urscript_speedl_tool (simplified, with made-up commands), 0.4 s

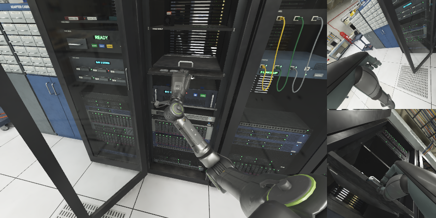R 95 283 776, 30 17 94, 0 -98 18, 0, tips 18 50 147, 20 64 149, 5 63 149, -15 67 146, -33 61 130. L -550 148 23, 0 100 0, 53 0 -85, 114, tips 18 13 147, 25 -124 148, 5 -124 149, -15 -125 145, -33 -123 122. Camera 1331, 0 53 85, 100 0 0

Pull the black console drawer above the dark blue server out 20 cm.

right: speedl(in_tool([-0.008, -0.021, -0.123, 0.00, 0.00, 0.00]), a=5)
right: rq_move(255)
right: set_thumb([0.000, 0.000, 0.000])
right: set_index([0.000, 0.000, 0.000])
right: set_middle([0.000, 0.000, 0.000])
right: set_ring([0.000, 0.000, 0.000])
right: set_little([0.000, 0.000, 0.000])
left: speedl(in_tool([-0.001, 0.001, 0.000, 0.00, 0.00, 0.00]), a=5)
left: rq_move(0)
left: set_thumb([0.000, 0.000, 0.000])
left: set_index([0.000, 0.000, 0.000])
left: set_middle([0.000, 0.000, 0.000])
left: set_ring([0.000, 0.000, 0.000])
left: set_little([0.000, 0.000, 0.000])
